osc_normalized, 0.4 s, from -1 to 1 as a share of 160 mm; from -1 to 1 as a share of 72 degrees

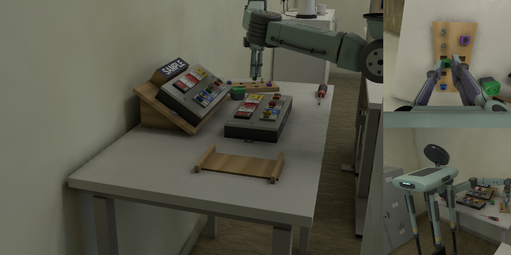R 580 -533 67, 0 0 -100, -29 96 0, 20. Base. Camera 495 1167 464, 19 -92 -35, -98 -19 -1

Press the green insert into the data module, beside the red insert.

[-0.105, 0.583, 0.190, 0.002, -0.004, 0.210, 0.85, 0.000, 0.000, 0.000]
